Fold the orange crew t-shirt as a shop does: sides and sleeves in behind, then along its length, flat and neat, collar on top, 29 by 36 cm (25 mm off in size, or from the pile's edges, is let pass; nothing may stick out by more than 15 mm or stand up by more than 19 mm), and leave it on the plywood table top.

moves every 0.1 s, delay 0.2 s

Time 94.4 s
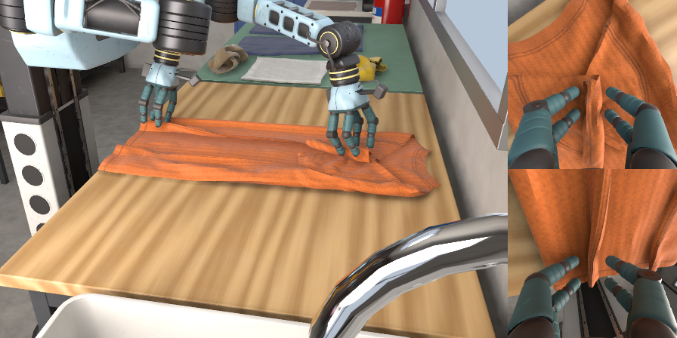C528 R437617536476595480479475406036t519474631i519526631m481526631r481474631e465549474 L550616490520596480429500430036t518526631i519474631m481474631r481526631e480550549

R496500485
R496500485
R496499484
R496499485
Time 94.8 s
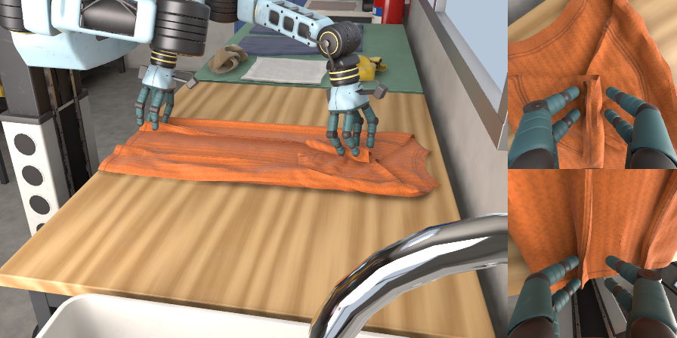C528 R436617530476595480479475406036t519474631i519526631m481526631r481474631e464549469 L550616490520596480429500430036t518526631i519474631m481474631r481526631e480550549

R497499485
R497499486
R497499487
R496500488
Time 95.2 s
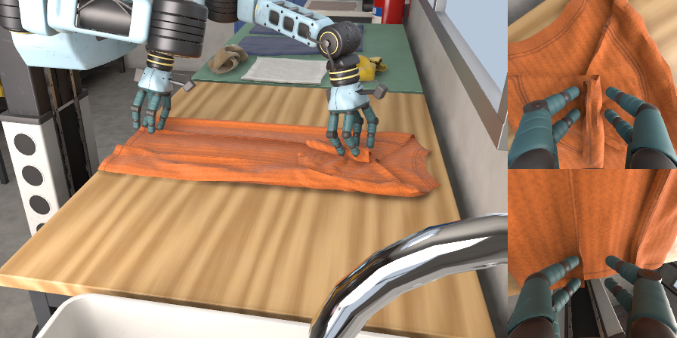C528 R435617526476595480479475406036t519474631i519526631m481526631r481474631e464548465 L550616490520596480429500430036t518526631i519474631m481474631r481526631e480550550

R496500489
R497500490
R498499492
R498499495
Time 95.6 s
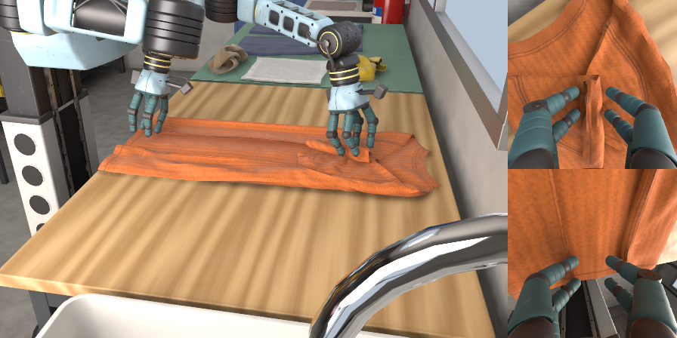C528 R434617521476595480479475406036t519474631i519526631m481526631r481474631e463547460 L550616490520596480429500430036t518526631i519474631m481474631r481526631e480550550

hold
R499500500
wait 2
L495499500499500501500
L493499498e505501506
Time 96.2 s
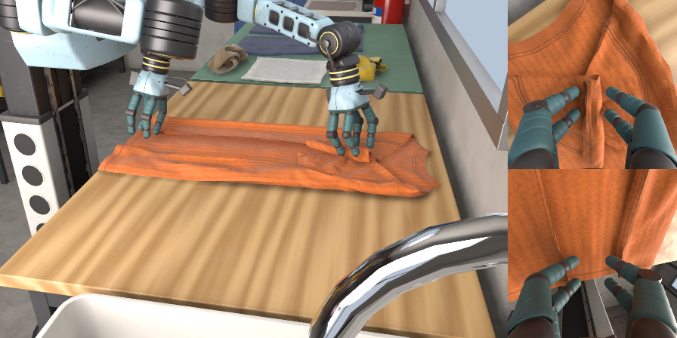C528 R434617520476595480479475406036t519474631i519526631m481526631r481474631e462547458 L550616490520596480429500430036t518526631i519474631m481474631r481526631e480550549

L493499496498500502500e501499503
L493498495497500502500e499499498
L493497494497500502500
L492498494496500502500e505500506
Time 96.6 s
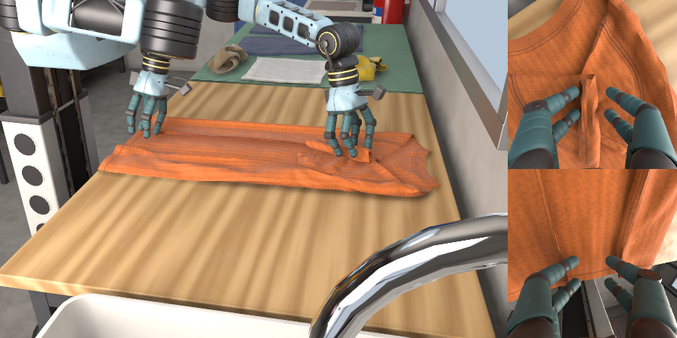C528 R434617520476595480479475406036t519474631i519526631m481526631r481474631e462547458 L548616489518596478429497430036t518526631i519474631m481474631r481526631e481549550

L490498494496500502500
L490497494496500502500
L490497494496500503500
L490497493495500503500
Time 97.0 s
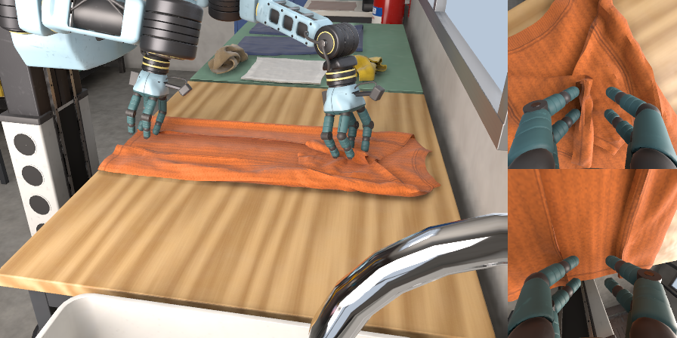C528 R434617520476595480479475406036t519474631i519526631m481526631r481474631e462547458 L546615486515596475429493430036t518526631i519474631m481474631r481526631e484549554

L489498492495500503500
L489498492495500503500
L489498493496500503500
L489498493496500503500
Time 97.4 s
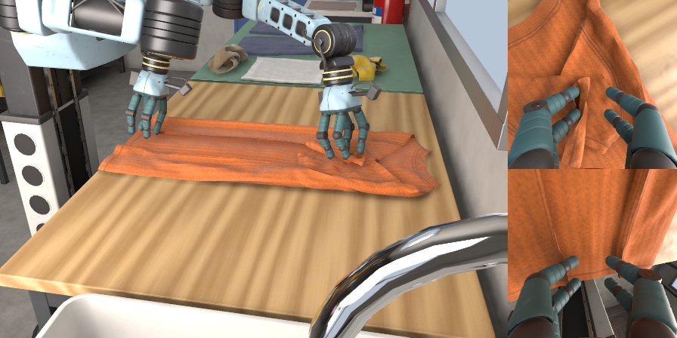C528 R434617519476595480479475406036t519474631i519526631m481526631r481474631e462547459 L543615483512595470429487431036t518526631i519474631m481474631r481526631e485549555

L489498492496500503500
L489498492496500502500
L489499492
L489499492
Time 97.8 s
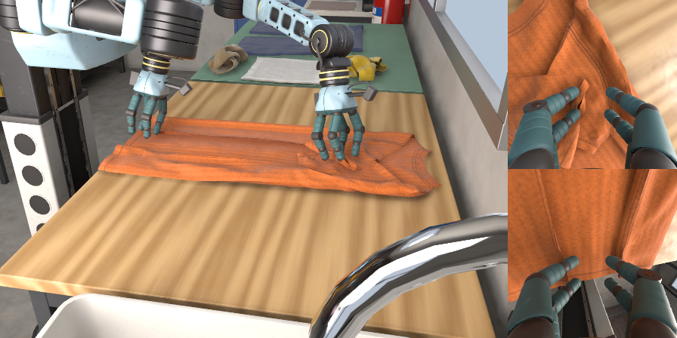C528 R434617520476595480479475406036t519474631i519526631m481526631r481474631e462547458 L539614480508593465430480431036t518526631i519474631m481474631r481526631e486549557

L490499493
L490499493
L491499493
L491499494
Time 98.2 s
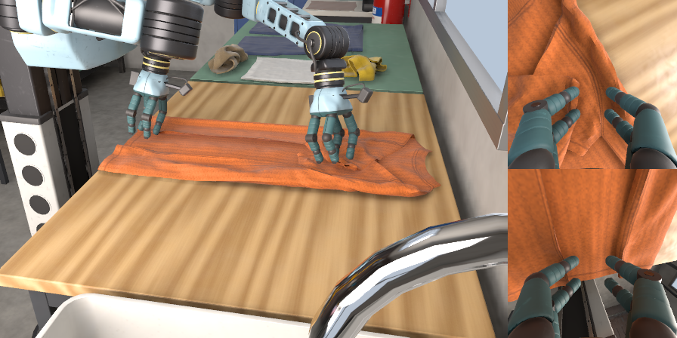C528 R434617520476595480479475406036t519474631i519526631m481526631r481474631e462547458 L536614477508593464430480432036t518526631i519474631m481474631r481526631e486549557

L492499495
L493498496
L493494496
L493488497
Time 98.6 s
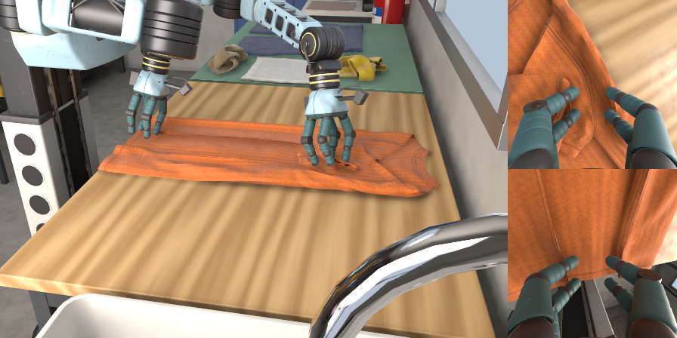C528 R434617520476595480479475406036t519474631i519526631m481526631r481474631e462547458 L534614475508593464430480432036t518526631i519474631m481474631r481526631e485549556

L491481499
L490478501
L491483502
hold
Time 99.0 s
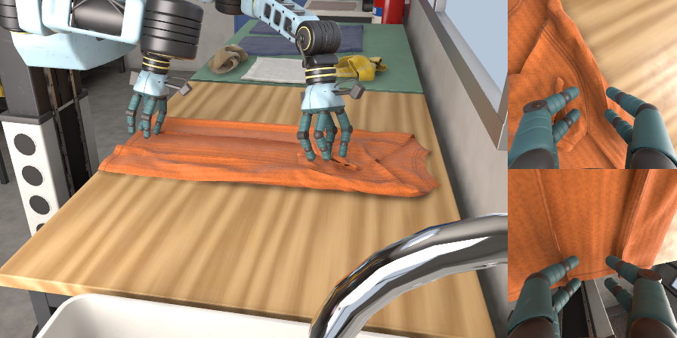C528 R434617519476595480479475406036t519474631i519526631m481526631r481474631e462547458 L531609473508593464430480431036t518526631i519474631m481474631r481526631e487546558

L497497501500500501500
hold
hold
R500497499500503499500i500501500m500501500r500499500 L499498503500497500500
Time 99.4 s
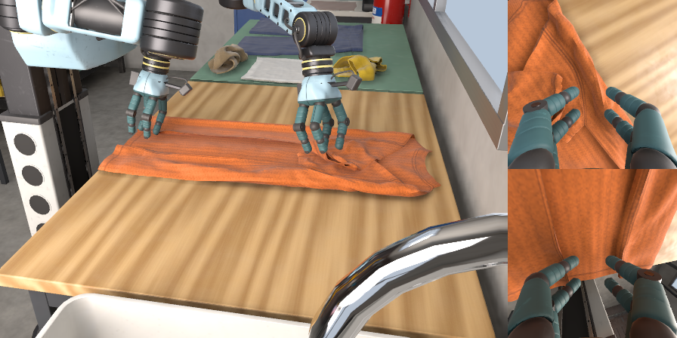C528 R434617520476595480479475406036t519474631i519526631m481526631r481474631e462547458 L530607474507593464430479431036t518526631i519474631m481474631r481526631e488544559

R501494498499507498500t500499500 L499498506500494501500
R503492496499510498500 L499497509500492502500
R504491495500512497500i500501500m500501500r500498500 L499497510500491502500
R506491493500513497500t500499500i500501500m500501500 L499497511501489502500e504500511
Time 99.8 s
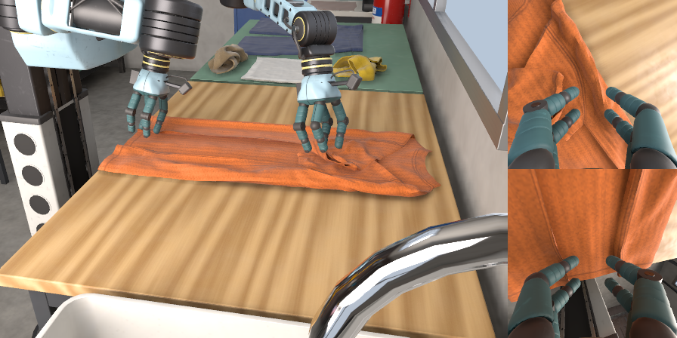C528 R434615519476595481472474407037t519473631i519527631m481526631r481474631e462546457 L530607475508593465434479428036t518526631i519474631m481474631r481526631e489544561

R508491491500515497500t500499500i500502500m500502500 L499498511501489502500
R509491489500516497500i500501500 L499498511501488503500
R511491487499517496500t500499500i500501500r500499500 L499498512501487503500
R512491484499517496500t500499500i500501500 L499497513501486503500
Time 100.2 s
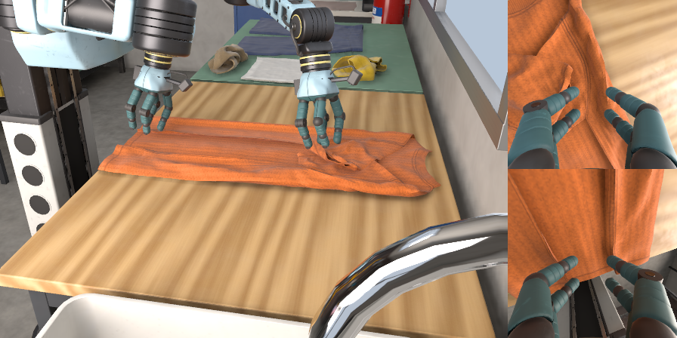C528 R437612516477596485456476414039t519472631i519528631m481528631r481472631e459543450 L530606479511594467445478419036t518526631i519474631m481474631r481526631e491543565

R514491482499518496500t500498500m500501500r500499500 L499497514501486503500
R516492481500519495500t500499500i500501500 L499497514500486503500
R517493479500519495500t500499500i500502500m500501500r500499500 L499497514500485503500
R518494477499520495500t500499500m500501500 L499497515501484503500
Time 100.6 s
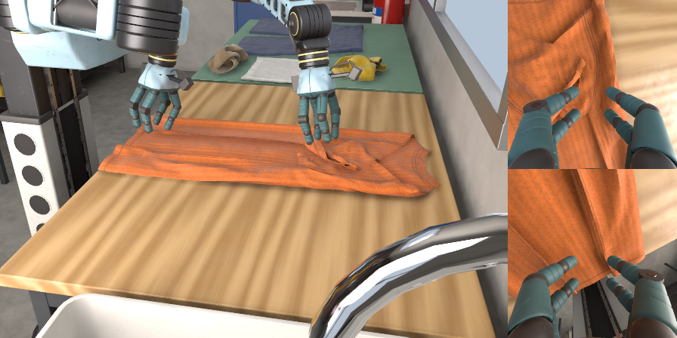C528 R442609510479597490437479426041t519471631i519528631m481529631r481471631e455540441 L530605483513594470460477411036t518526631i519474631m481474631r481526631e492541569

R518495476499520495500m500502500r500498500 L499497515501484503500
R519497476499521495500t500499500 L499497515501484503500
R520498476499521495500t500499500i500501500 L499497516501483504500
R520499476499520495500 L499498517501483504500
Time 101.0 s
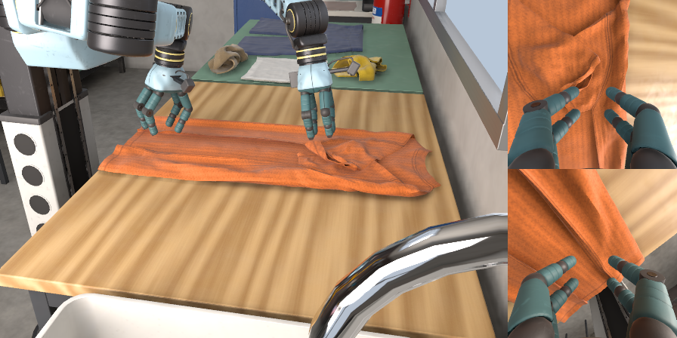C528 R448608502482598494421482441043t519470631i519530631m481530631r481471631e449538433 L531605487515595472477476406036t518526631i519474631m481474631r481526631e494540572

R519500476499520495500t500499500i500501500m500501500r500499500 L499498517501482504500
R518502477499520495500t500499500i500501500 L500498517501482504500
R517503479500520495500t500498500i500502500m500501500r500498500 L499497516501482504500
R515504481500519495500t500499500m500501500 L500498517501482504500
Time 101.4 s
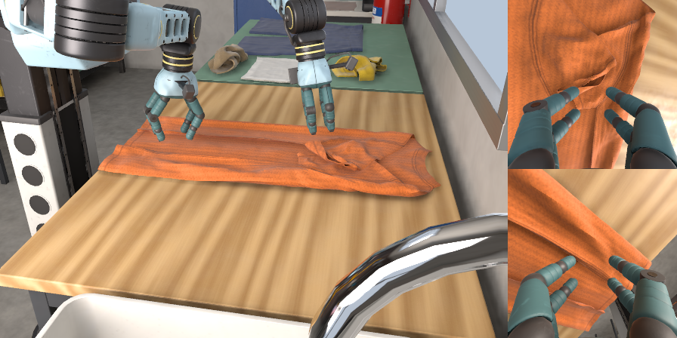C528 R455608493487599497408486463045t519469631i519530631m481531631r481470631e440537425 L531604493516596477499477403036t518526631i519474631m481474631r481526631e495538576

R513505483500519495500t500499500m500502500 L499498517501482504500
R512506485499518496500t500499500 L500499517501482504500
R510507488499518496500i500501500r500499500e491501493 L499499518501481504500
R508508490499517496500t500499500e493500496 L500499517501481504500
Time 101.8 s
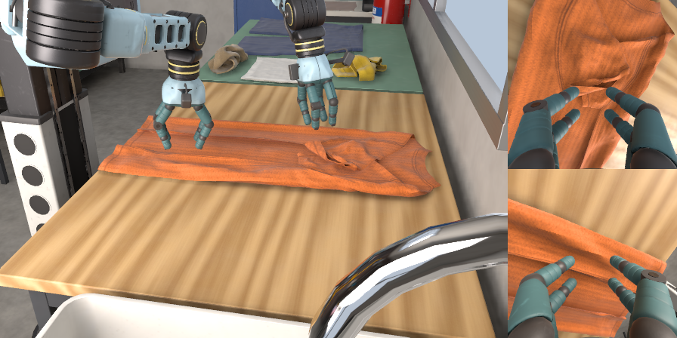C528 R460609486492600500401492486047t519468631i519532631m481532631r481468631e433538420 L531604499516597481521478405036t518526631i519474631m481474631r481526631e495537579

R506508492499516496500t500499500i500502500m500501500r500498500 L500498517501481503500
R504507494500514496500t500499500 L499498517501482503500
R503508496500513497500t500499500m500502500 L499499517501482504500
R501507498500512497500t500499500 L499499517501482504500
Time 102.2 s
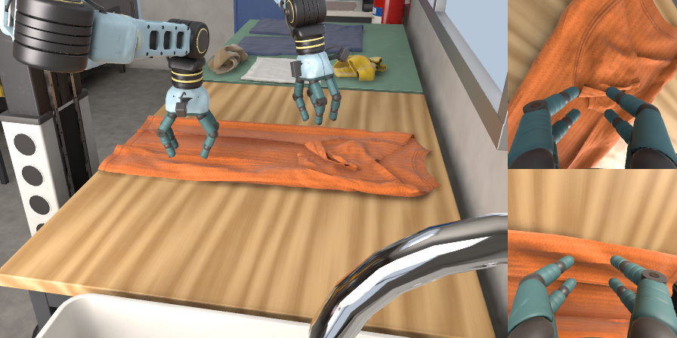C528 R464613482497600500400497508050t519467631i519533631m481533631r481467631e429539417 L532603505515598487546481413036t518526631i519474631m481474631r481526631e496535583

R500508499499511497500m500501500 L500500517501481504500
R500510500 L500500517501482504500
R499514501500503499500 L500500517501482504500
R499515501 L499499516501482504500
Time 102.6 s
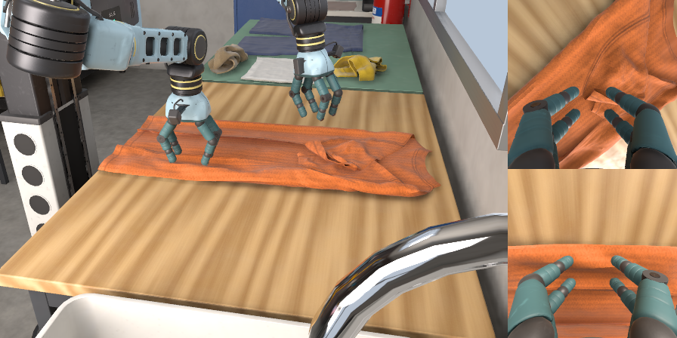C528 R464616481500600500402500521051t519466631i519534631m481534631r481466631e428540417 L532603511513599491565485426036t518526631i519474631m481474631r481526631e496535586

R499514501 L499499515501483504500
R499510501 L499500515501483503500e500495504
R499506501 L500500515501483503500e500497504
L500500515501484503500
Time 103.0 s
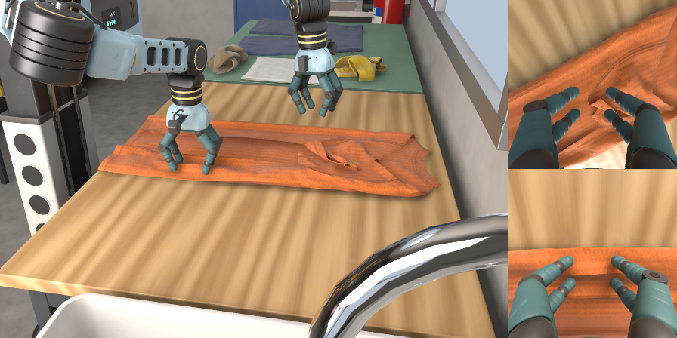C528 R464620481500600500402500522051t519466631i519534631m481534631r481466631e429542417 L532603516510599494578488439036t518526631i519474631m481474631r481526631e496535588

L500500514501484504500
R500494501 L500501514501485503500
R500489502500501500500 L500501513501486503500
R501484504 L499501513501486503500
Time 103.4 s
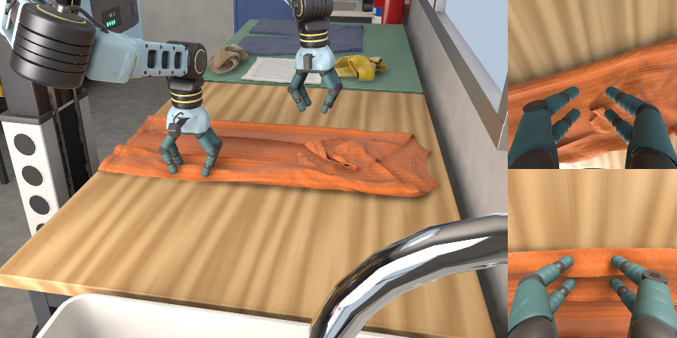C528 R464621481500600500402500522051t519466631i519534631m481534631r481466631e429543418 L532604521507600497589492456036t518526631i519474631m481474631r481526631e496534590

R502482507500502500500 L499500513500486503500
R505482511 L499500512500487503500
R507483515500502500500 L499500511500488502500
R510486518e520491513 L499501510501489502500
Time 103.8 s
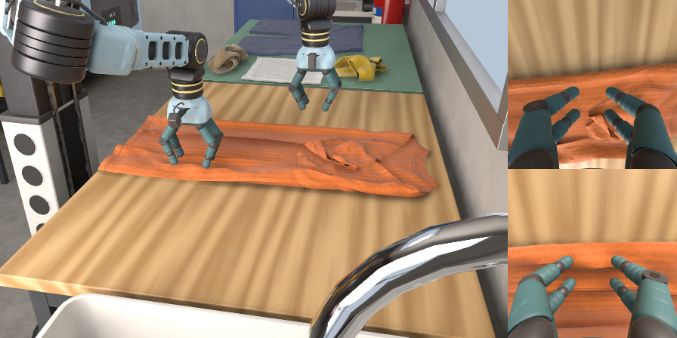C528 R465615483500600500403500524051t519466631i519534631m481534631r481466631e430541418 L532604525504600499596496474036t518526631i519474631m481474631r481526631e496534593

R511488520500502500500e522492515 L500501510501490502500
R511491521e522495516 L500501509501490502500
R509494519 L499500508500491502500
R506497513 L499500505
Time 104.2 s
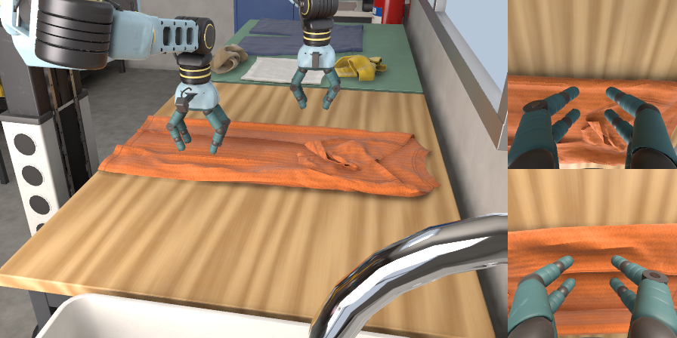C528 R469611490500600500403500526051t519466631i519534631m481534631r481466631e437538423 L533605529501600500599499486036t518526631i519474631m481474631r481526631e496534595

hold
hold
hold
hold
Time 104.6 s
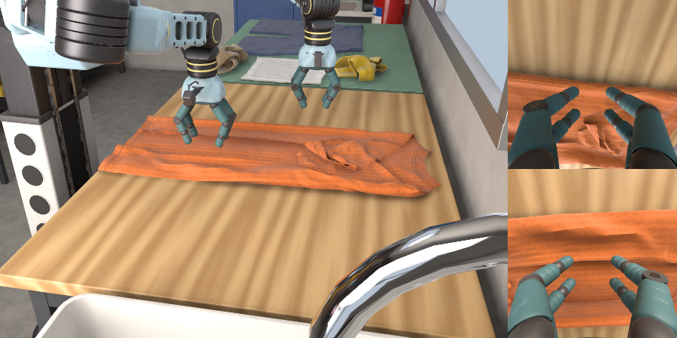C528 R471610493500600500403500526051t519466631i519534631m481534631r481466631e440538425 L533605530500600500600500491036t518526631i519474631m481474631r481526631e496534596

hold
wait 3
B503499501
B511496502
B522492504
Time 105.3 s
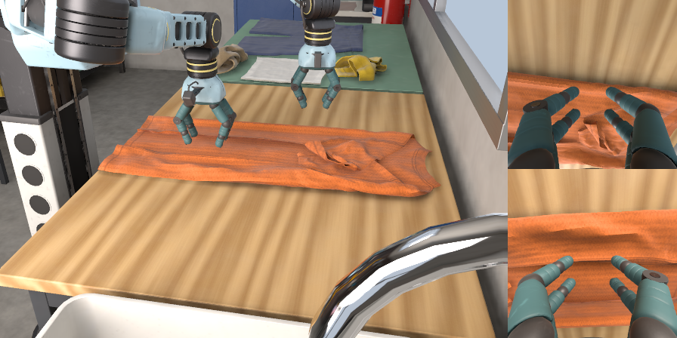C528 R471610493500600500403500526051t519466631i519534631m481534631r481466631e441538425 L533605530500600500600500491036t518526631i519474631m481474631r481526631e497534596

R502501499 B533488505
B541486507
B545485508
B545484508
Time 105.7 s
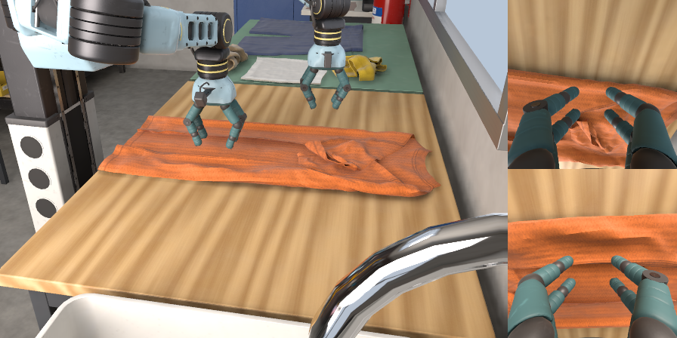C528 R481610488500600500403500524051t519466631i519534631m481534631r481466631e454538418 L542605525500600500600500492036t518526631i519474631m481474631r481526631e507534589

B542485507
B536488506
B527491504
B516495502
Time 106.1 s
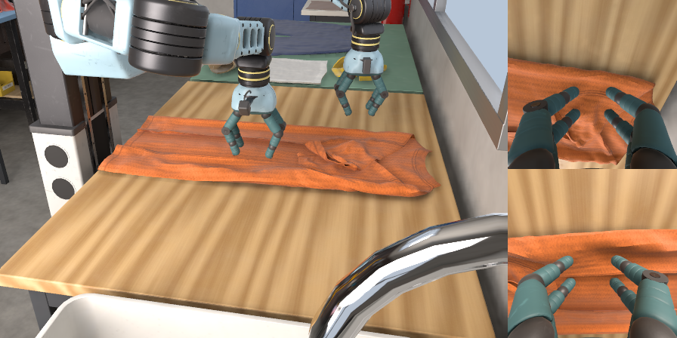C528 R500610478500600501402500522051t519466631i519534631m481534631r481466631e473538408 L560605517500600500600500495036t518526631i519474631m481474631r481526631e522534581

hold
hold
hold
hold
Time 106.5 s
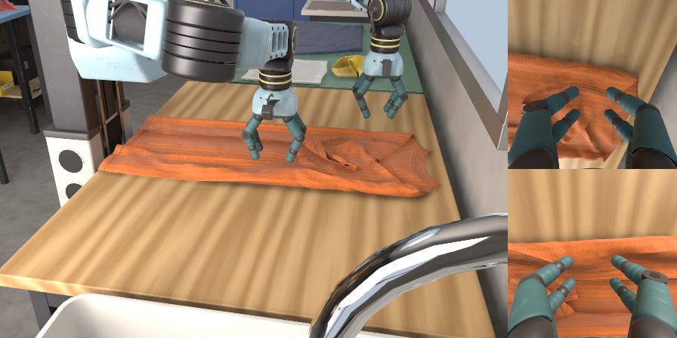C528 R506610475500600501402500522051t519466631i519534631m481534631r481466631e477538406 L565605514500600500600500495036t518526631i519474631m481474631r481526631e526534579

hold
hold
hold
hold
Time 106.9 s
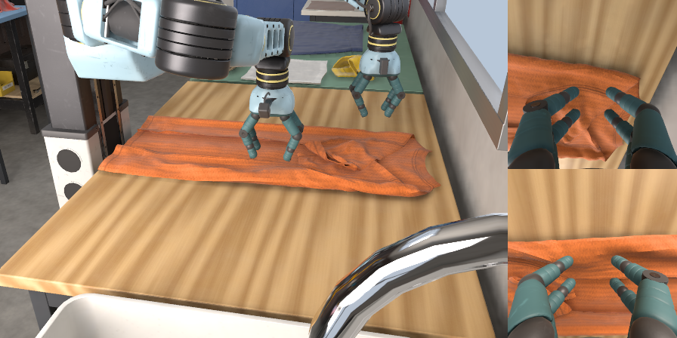C528 R505610475500600501402500522051t519466631i519534631m481534631r481466631e477538406 L565605515500600500600500495036t518526631i519474631m481474631r481526631e526534579

hold
hold
hold
hold
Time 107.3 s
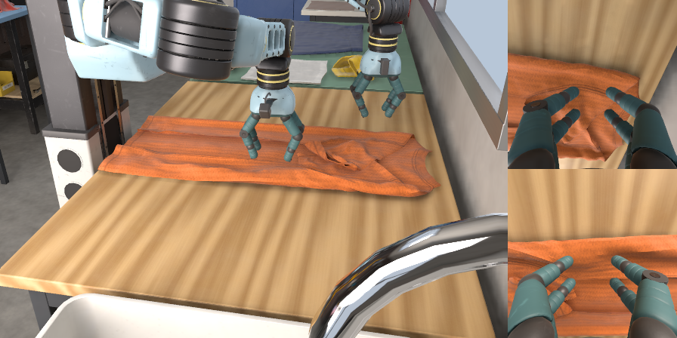C528 R505610475500600500402500522051t519466631i519534631m481534631r481466631e477538406 L565605515500600500600500495036t518526631i519474631m481474631r481526631e526534579

R499499500
Re500503500 L499498501e500504499
Re499506499 Le500506499
R499499501e499509499 Le499509501
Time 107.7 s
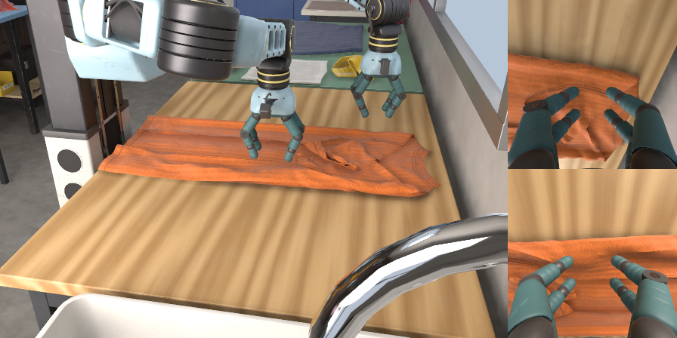C528 R505610475500600500402500522051t519466631i519534631m481534631r481466631e477538406 L565605515500600500600500495036t518526631i519474631m481474631r481526631e526534579

Re499510499 L499498500e499511500
Re498512499 Le499513500
R499499500e498514499 Le499514500
Re498514499 Le499514499
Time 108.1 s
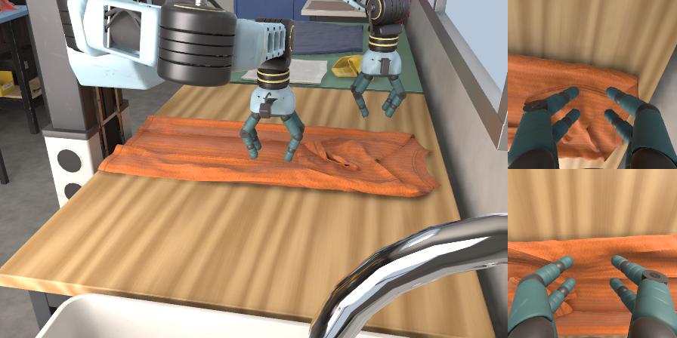C528 R505610475500600501402500522051t519466631i519534631m481534631r481466631e477542405 L565605515500600500600500495036t518526631i519474631m481474631r481526631e525538580

Re498514499 Le499515499
Re498515500 L499500500e499516499
Re498515500 Le499515498
Re499514500 Le499514498
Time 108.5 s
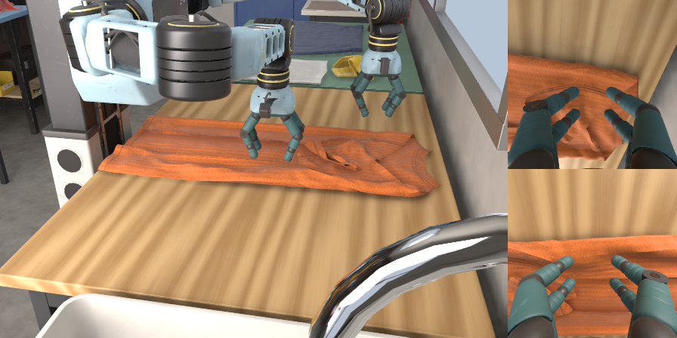C528 R505610475500600501402500522051t519466631i519534631m481534631r481466631e476547405 L565604515500600500600500495036t518526631i519474631m481474631r481526631e525543580

Re499512501 Le499513498
R499500501e499510501 L499500500e499511498
Re499509501 Le499509498
R499501500
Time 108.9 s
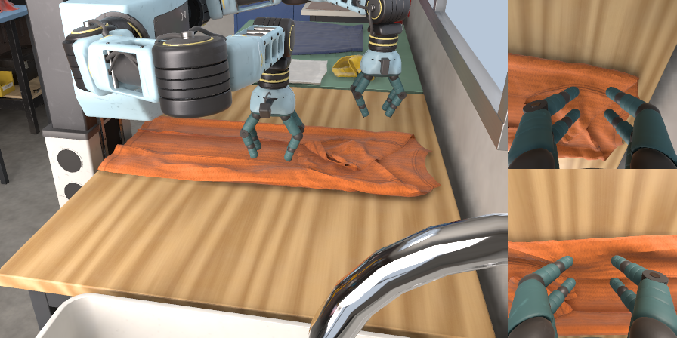C528 R505610475500600501402500522051t519466631i519534631m481534631r481466631e475550405 L565604515500600500600500495036t518526631i519474631m481474631r481526631e525546580

hold
L499500501
R499500501
hold
